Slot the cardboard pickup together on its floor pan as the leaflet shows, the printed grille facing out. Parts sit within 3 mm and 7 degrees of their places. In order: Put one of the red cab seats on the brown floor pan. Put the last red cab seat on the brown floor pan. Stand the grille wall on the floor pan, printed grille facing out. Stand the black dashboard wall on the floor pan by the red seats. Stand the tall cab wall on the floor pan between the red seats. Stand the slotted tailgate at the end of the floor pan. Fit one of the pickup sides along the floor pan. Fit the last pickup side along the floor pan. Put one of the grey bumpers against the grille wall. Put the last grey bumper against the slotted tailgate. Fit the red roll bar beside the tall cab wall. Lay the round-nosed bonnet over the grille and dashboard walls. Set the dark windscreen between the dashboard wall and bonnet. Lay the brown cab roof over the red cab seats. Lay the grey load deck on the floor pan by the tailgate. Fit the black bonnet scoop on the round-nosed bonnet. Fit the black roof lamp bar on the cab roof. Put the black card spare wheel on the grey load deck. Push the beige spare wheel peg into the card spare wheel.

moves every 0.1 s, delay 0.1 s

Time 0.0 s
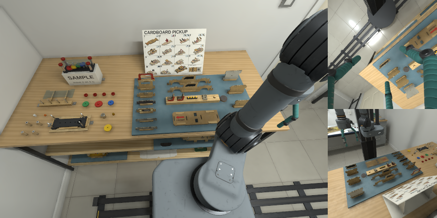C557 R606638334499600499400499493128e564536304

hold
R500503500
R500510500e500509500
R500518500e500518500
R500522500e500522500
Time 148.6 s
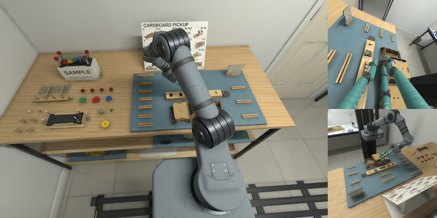C557 R544656388576562482549427453028e510574360

R503506510504504505500
R501504505502502502500
hold
hold
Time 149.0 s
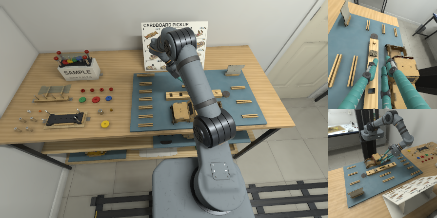C557 R545658392571568481550432446029e512574362

hold
B500499500
B500493500
B500481500
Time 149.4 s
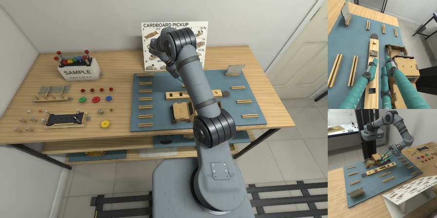C557 R546658392571568482550432446029e513574362

B500467500
R504500500500500501500 B500455501
B500446501
B500441501
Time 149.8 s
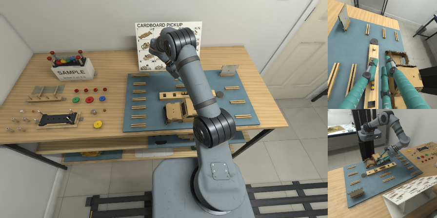C557 R546658392571568482550433446029e516574362

B500439501
B500441501
B500445500
B500452500
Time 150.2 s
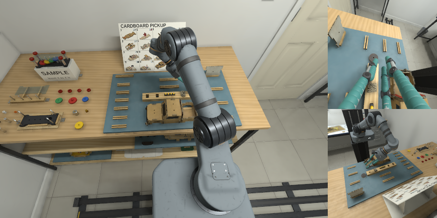C557 R545658392571568482550433446029e515574362

B500462501
B500474501
B500488500
hold
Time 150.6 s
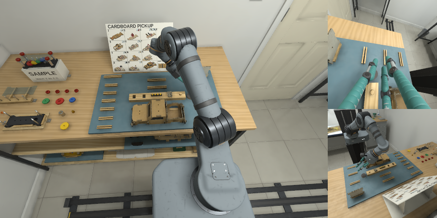C557 R545658392571568482551433446028e512574361

hold
R500500504502502502500 B500499500
R505499510504505505500
R509498517507509508500
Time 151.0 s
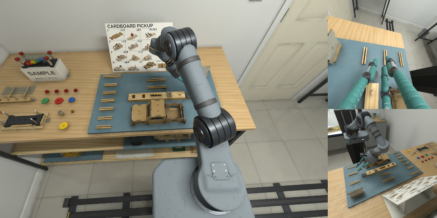C557 R546658393569570482551435443029e515574362

R508498524509512511500
R507498529511514513500
R509498532513516515500
R511497534514516515500
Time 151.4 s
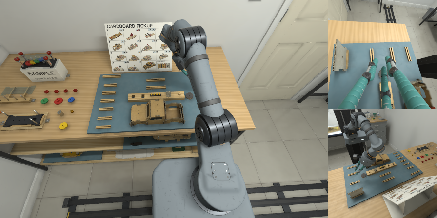C557 R549657404552583481548453426029e526574366

R511497535514516515500
R509498535514516516500
R510498535514517516500
R511499536514517515500
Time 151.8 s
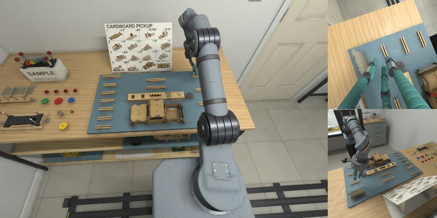C557 R553656419527596489534480408029e539579369

R511500536514516515500
R509501534513515514500
R508502530511513512500
R505507522508509508500
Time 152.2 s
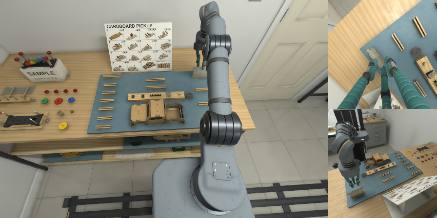C557 R557656433505600503513503401029e550588372

R503511513505505505500
R501507506
hold
hold
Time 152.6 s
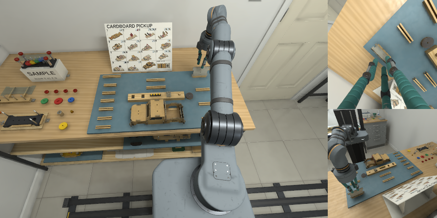C557 R559659438499600509506509401029e552590373

R500500501
hold
hold
hold
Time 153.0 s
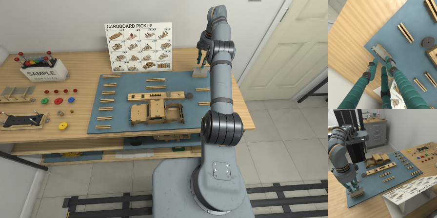C557 R559659438499600509506509401029e552591373

R500506501
R501512502
R501512498501500500500
R501508493
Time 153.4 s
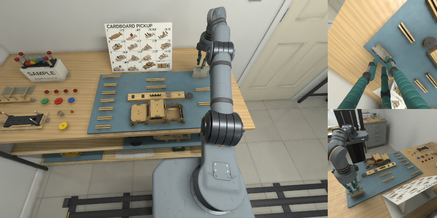C557 R559663438500600509506509401029e553589372

R500502493
hold
hold
R500501500500500500479
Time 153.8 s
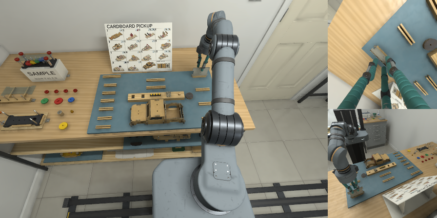C557 R559664436499599510506510401029e553584371

hold
hold
hold
hold
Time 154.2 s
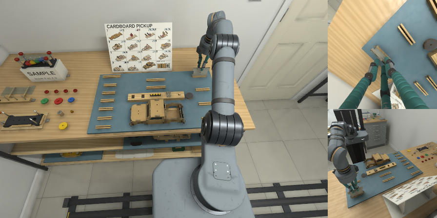C557 R559664436499599510506510401013e553583371

hold
hold
hold
hold
R500496500
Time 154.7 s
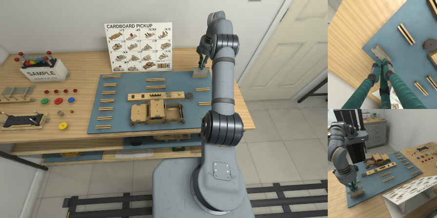C557 R559664436499599510506510401009e553583371

R500491500
R500487499
R499485497499501500500
R496486489495505504500
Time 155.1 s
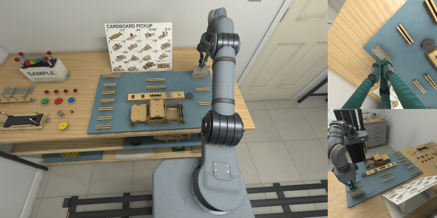C557 R559659436500600510505510401009e552582370

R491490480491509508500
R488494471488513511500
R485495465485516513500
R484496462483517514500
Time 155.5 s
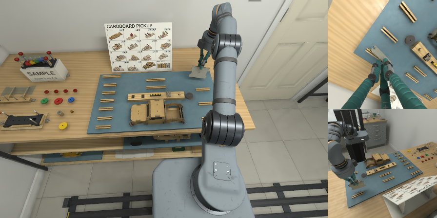C557 R554655424485599495486493401009e556583370

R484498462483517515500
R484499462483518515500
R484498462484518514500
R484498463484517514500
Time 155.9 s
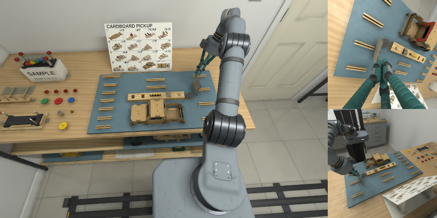C557 R547654408461590479466465413005e562579367

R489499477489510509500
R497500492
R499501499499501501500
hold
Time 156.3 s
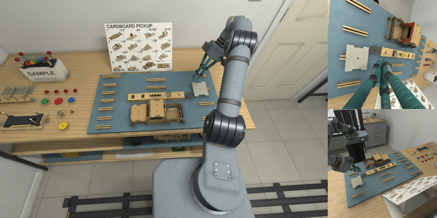C557 R544654402452584475461454420005e564577366

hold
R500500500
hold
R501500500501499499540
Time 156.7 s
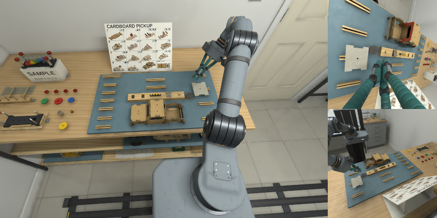C557 R544654403452584475461454420005e564577366

R503498501502497498540
R505500502504493496540
R508507504507488492540
R510513505510485489540
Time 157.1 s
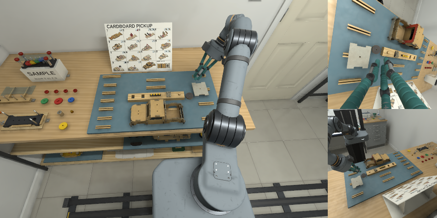C557 R547655404460589476467462414024e562576366

R511518506512482488540
R513522507513481487540
R514525508513481486540
R514526507513481486540
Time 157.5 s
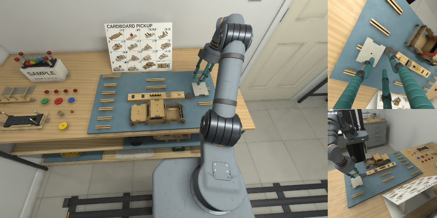C557 R552665406483598486489484402060e554570364

R512526506512483488540
R510525505509486490540
R507522504506491493538
R502516502
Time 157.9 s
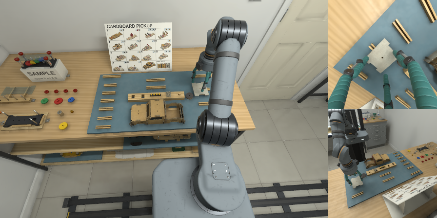C557 R556675409499600498509498400096e549568363

R501507500501499499500
R501501500
hold
hold
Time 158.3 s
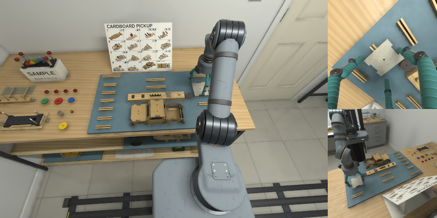C557 R556677409500600498510498400116e549568363

hold
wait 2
R499506500
R499512500
R500514500
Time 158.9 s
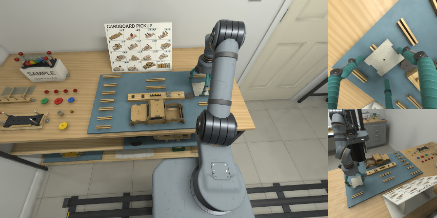C557 R556679409500600498510498400116e549570364

R500512499
R500506500501500500500
hold
hold
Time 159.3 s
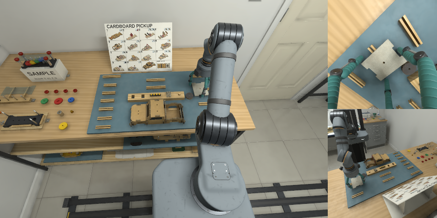C557 R556683409500600499510499400116e549571365

R500500500500500500483
hold
hold
hold
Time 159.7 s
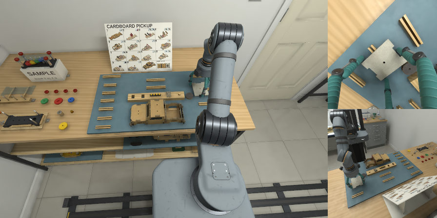C557 R556683409500600499510499400106e549571365

hold
hold
hold
hold
R500494500
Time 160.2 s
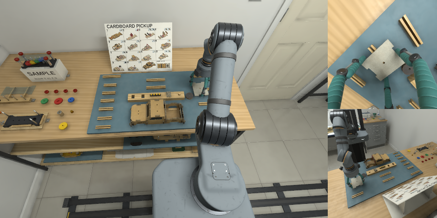C557 R556683409500600499510499400103e549571365

R499486499
R492481494
R483479487500501499500
R472478479
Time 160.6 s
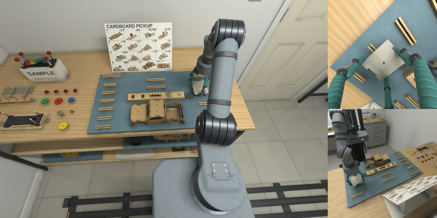C557 R552676406500600500509500400103e546564361

R464478471499500498500
R459479467499500498500
R458480466
R457482466499501499500
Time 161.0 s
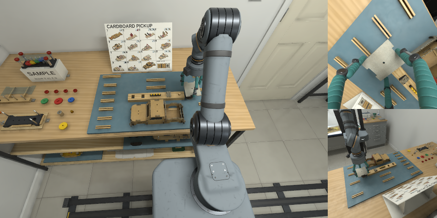C557 R536666392503600501509500400103e534552349

R457484465499501498500
R456485465
R455486464499500498500
R456488464499501498500
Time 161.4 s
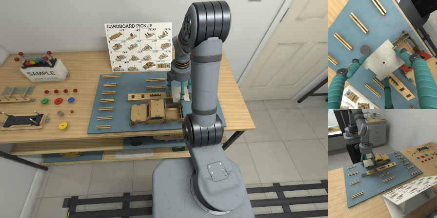C557 R517659377506600501508500400103e521544335

R457491465
R461495469499500499500
R468499474
R479506483500501500500
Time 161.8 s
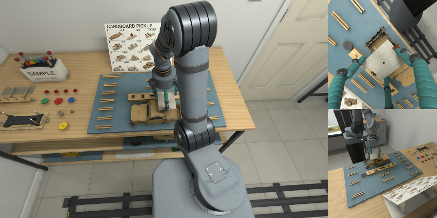C557 R500656363508600501507500400103e511541325

R490510493500501500500
R497508498
hold
hold
